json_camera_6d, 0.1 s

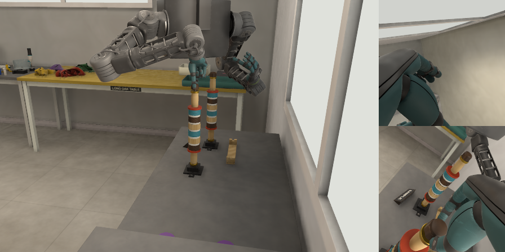R 25 -175 1328, -1 94 34, 26 -33 91, 16, tips 14 26 125, 17 67 126, 7 45 70, -10 42 62. L 237 -317 1470, -77 -56 -31, -36 -3 93, 96, tips 15 12 123, 21 -106 124, 4 -106 125, -13 -107 122. Base. Camera 695, 1 -94 -34
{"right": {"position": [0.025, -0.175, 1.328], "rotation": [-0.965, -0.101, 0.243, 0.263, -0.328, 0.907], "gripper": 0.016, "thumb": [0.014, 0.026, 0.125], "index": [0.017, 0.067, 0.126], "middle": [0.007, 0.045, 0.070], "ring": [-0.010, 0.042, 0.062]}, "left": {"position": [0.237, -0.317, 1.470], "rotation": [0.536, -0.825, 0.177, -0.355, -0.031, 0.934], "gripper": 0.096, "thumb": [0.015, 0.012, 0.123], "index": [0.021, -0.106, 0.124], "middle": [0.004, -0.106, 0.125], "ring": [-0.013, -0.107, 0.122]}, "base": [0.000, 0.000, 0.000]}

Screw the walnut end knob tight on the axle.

{"right": {"position": [0.025, -0.175, 1.327], "rotation": [-0.964, -0.101, 0.244, 0.264, -0.327, 0.907], "gripper": 0.001, "thumb": [0.017, 0.024, 0.125], "index": [0.015, 0.069, 0.126], "middle": [0.007, 0.045, 0.069], "ring": [-0.010, 0.042, 0.061]}, "left": {"position": [0.237, -0.317, 1.470], "rotation": [0.536, -0.825, 0.177, -0.355, -0.030, 0.934], "gripper": 0.096, "thumb": [0.015, 0.012, 0.123], "index": [0.021, -0.106, 0.124], "middle": [0.004, -0.106, 0.125], "ring": [-0.013, -0.107, 0.122]}, "base": [0.000, 0.000, 0.000]}
